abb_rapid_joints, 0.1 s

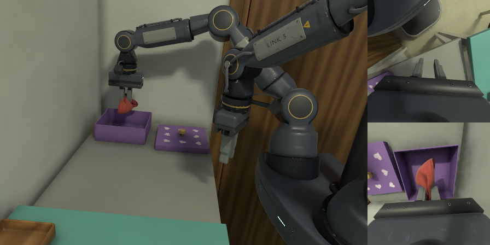R joints 14 43 -3 57 -17 75 86, 579 -405 106, 0 0 -100, 99 -15 0, 10. L joints -42 28 5 111 -19 58 23, 314 -23 123, 0 0 -100, 60 80 0, 26. Torso joints 426. Base. Camera 528 574 445, -15 -92 -37, -99 13 10
T_ROB_R: MoveAbsJ [14.0,42.7,-3.5,57.3,-17.2,74.6,85.9], vmax, fine, tool0;
T_ROB_R: g_MoveTo 9.7;
T_ROB_L: MoveAbsJ [-42.0,28.0,5.3,111.0,-19.3,57.7,22.9], vmax, fine, tool0;
T_ROB_L: g_MoveTo 26.3;
Set_torso [425.9];
Set_base [0.0,0.0,0.0];

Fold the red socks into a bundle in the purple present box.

T_ROB_R: MoveAbsJ [14.0,43.7,-3.8,58.3,-17.7,72.9,85.9], vmax, fine, tool0;
T_ROB_R: g_MoveTo 5.1;
Set_base [0.1,0.0,0.0];
